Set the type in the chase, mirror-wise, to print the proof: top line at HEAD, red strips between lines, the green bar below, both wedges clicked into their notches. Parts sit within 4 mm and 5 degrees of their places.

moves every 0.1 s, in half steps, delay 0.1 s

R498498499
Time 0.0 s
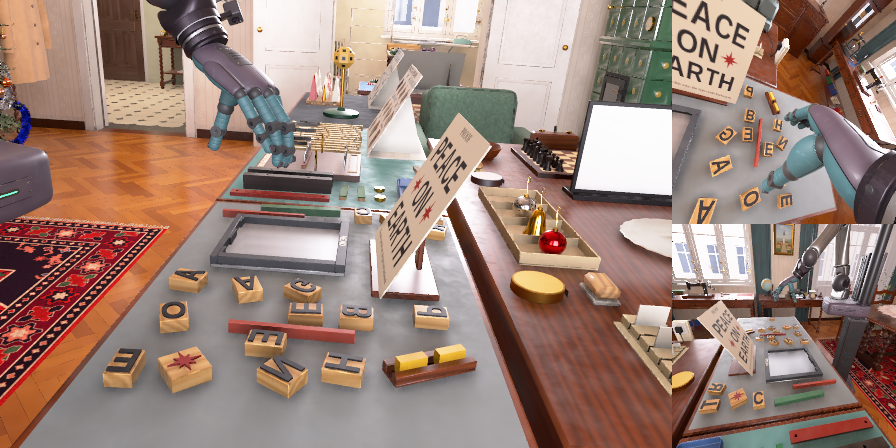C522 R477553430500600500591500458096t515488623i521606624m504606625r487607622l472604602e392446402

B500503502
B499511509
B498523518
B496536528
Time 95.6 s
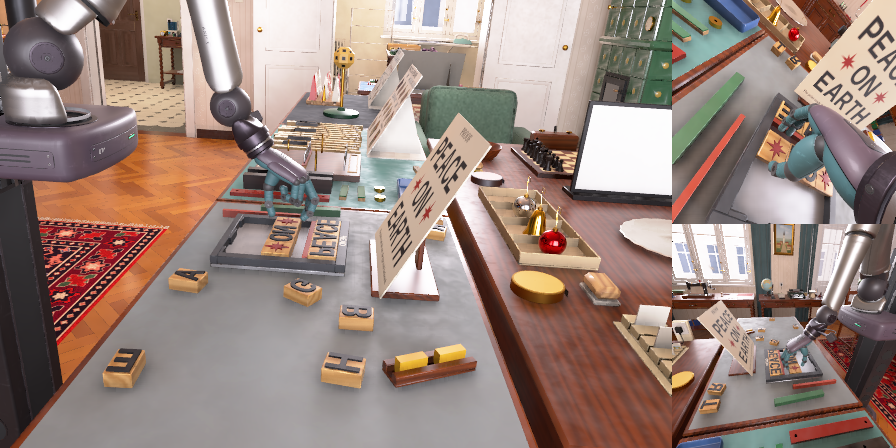C522 R483603510499600500600501498044t515517625i524575626m506576626r490541564l479539559e436467509

R471462533500420500500t500511500
R468482538502408500500t500503500i500494500m500495500
R466492541502402500500t500504500i500495500m500495500
R465498543504400499500t500503499i500498499m500498499
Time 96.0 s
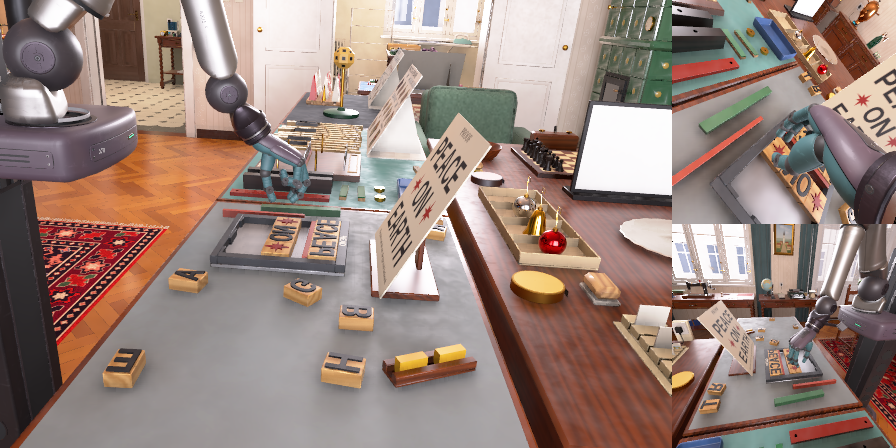C522 R479597515499600499592501539024t515527625i524566626m506567626r490540566l479539559e434461495

R463498544504400499500t500509498i499497499m500496499r500500498l500500499
R466498539504408499500t500502500m500499500r501500500l501500500
R471498533502420500500t500504499i500497500m500497499r500500499l500500499
R473500527502430501500t500497501i500502501m500501501r500500501l500500501
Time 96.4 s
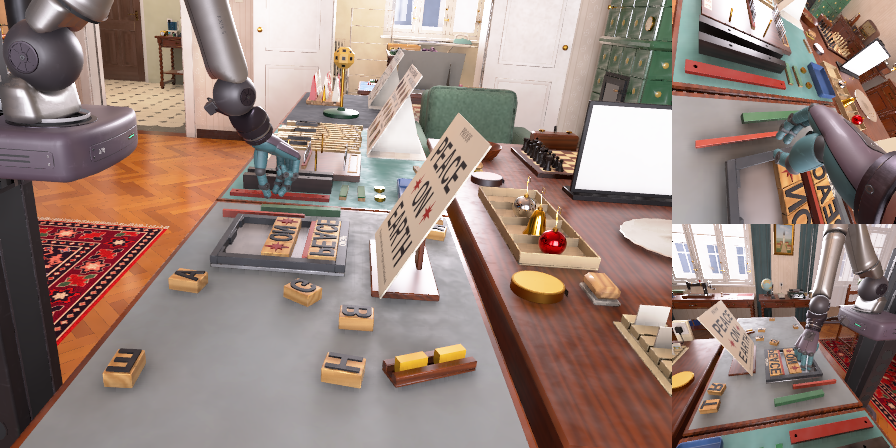C522 R474597522499600499560501580016t515532624i523562625m506563625r490540565l479539559e440463474

R479502525502436500500i500502501m500500501
R486500526504436499500t500498501e542686273
R488496527503434497500e534696318
R486508526504442499500e529668385
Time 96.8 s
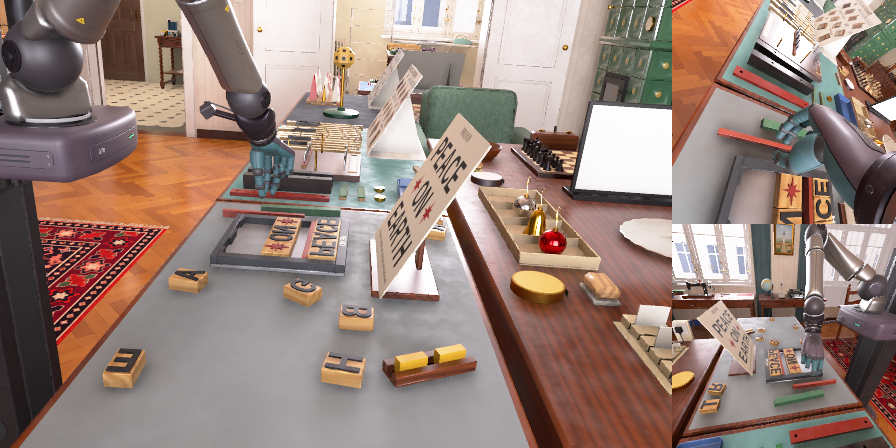C522 R470598526499600498527502596018t515530625i523564626m506563626r490540566l478539560e447481443

R486530520504458499500e527622447
R490538511502476500500
R493530504
hold
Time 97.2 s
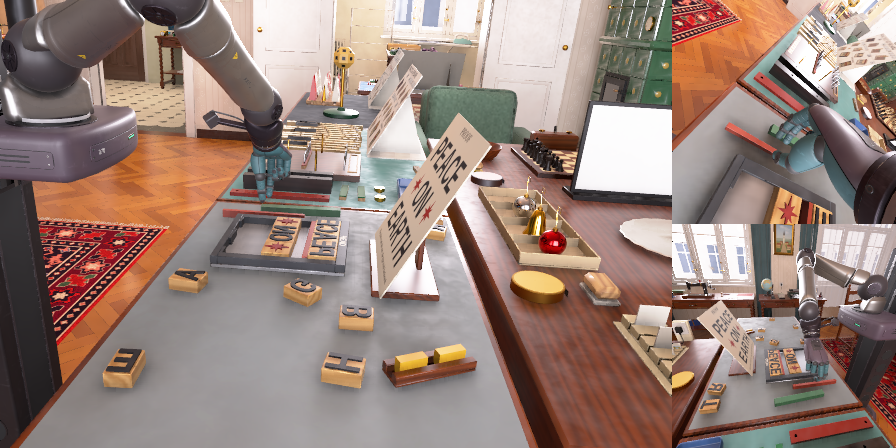C522 R469602529500600500504500600018t515531625i523564626m506563626r490540566l478539560e451503429

hold
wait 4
R499498502
hold
hold
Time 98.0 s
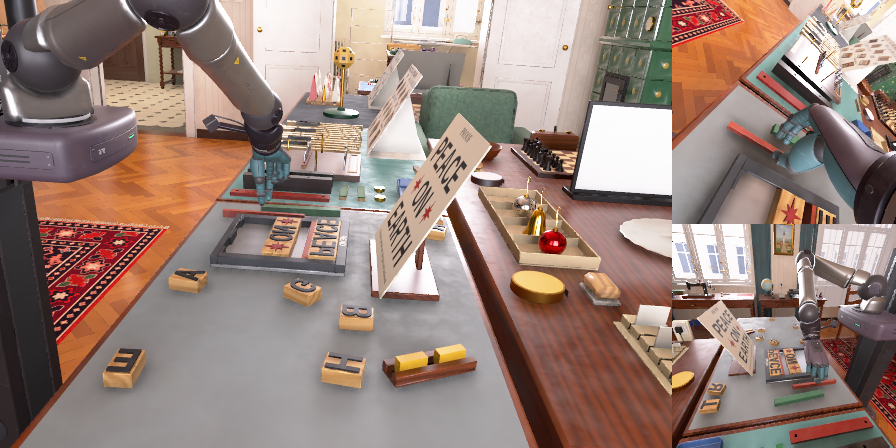C522 R468603529500600500504500600018t515531625i523564626m506563626r490540566l478539560e452504429

hold
R500502498
R500516498
R500530498
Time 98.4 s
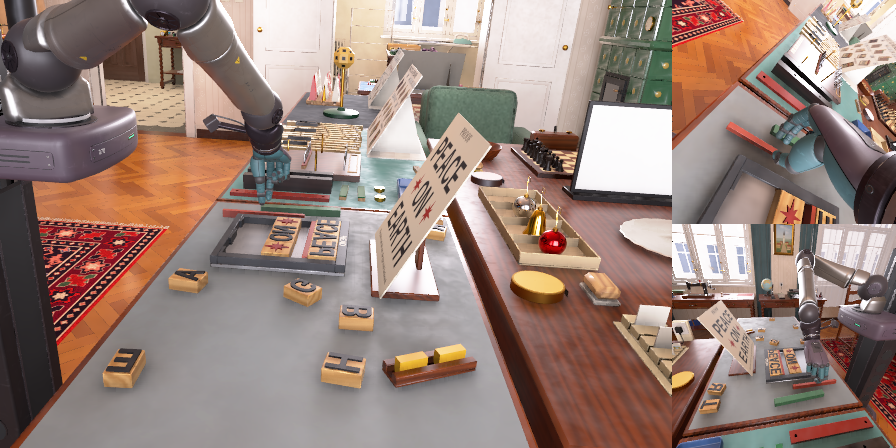C522 R468604529500600500504500600018t515531625i523564626m506563626r490540566l478539560e452504430

R500542500
R500544498500502500500t500506500i500494500m500494500
R498534500
R498520499t500506500i500494500m500494500
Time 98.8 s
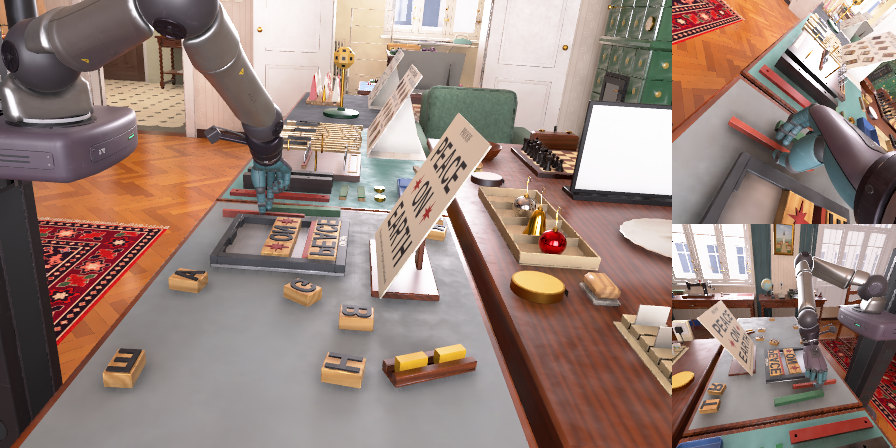C522 R469610529500600500504500600012t515533625i523561626m506560626r490540566l478539560e454507431

Rt500504499i500497499m500497499
Rt501508497i500496498m500496497r500500498l501500498
Rt501511496i499495498m500495497r500500497
Rr500500497l501500497
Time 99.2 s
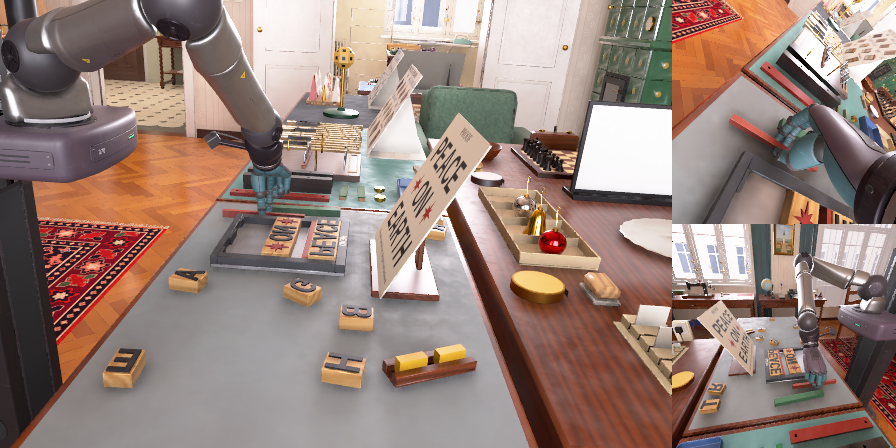C522 R469612529500600500504500600006t515536624i524557625m506557625r490540565l479539559e455507432

Rt501511497m500495498r500500497
Ri499495498r500500497l501500498
R498486500r500500497l500500498
R498464500t501511496r500500497l500500498
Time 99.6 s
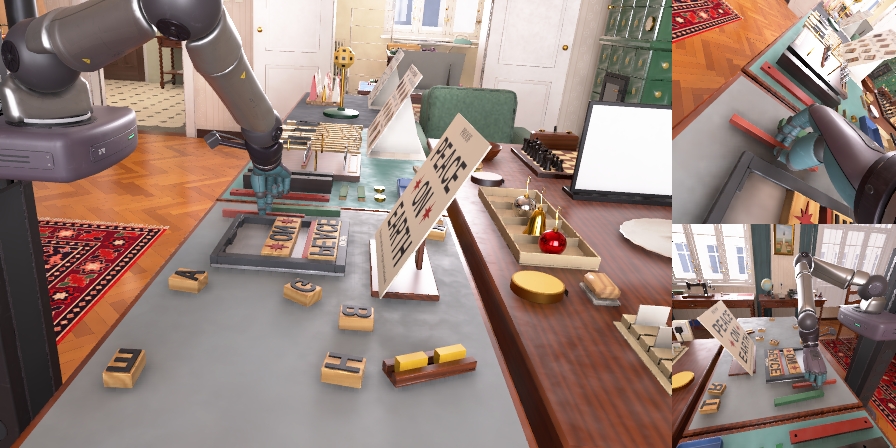C522 R469612529500600500504500600006t515537624i523557625m507557625r490540561l479539556e455507432

R498436492500508500500m499494497l500500498
R499414478500526500500r500501497l500501498
R498420466500542500500e441374512
R496448458500552500500
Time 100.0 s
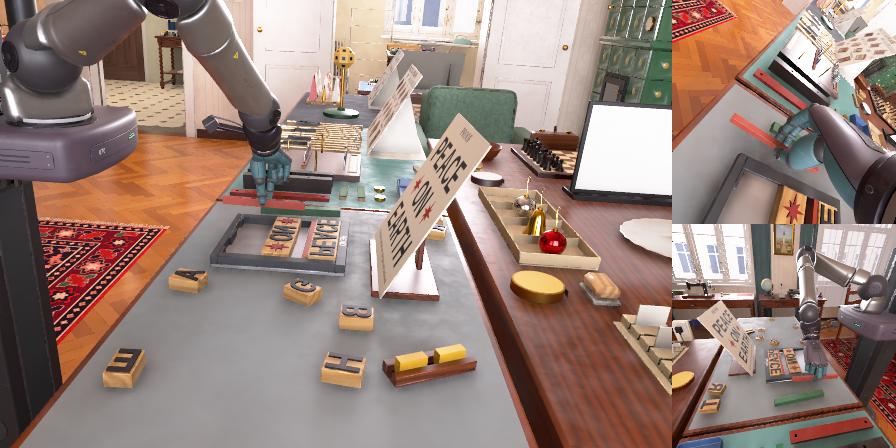C522 R469602528500600500511500599006t515537624i523558625m506557625r490541558l479540553e451501431

R492478457500554502500m500495498r500501499l500501498
R492492455500558502500e455330687
R496494446502568500500e451354706
R503490434501584498500r499501499
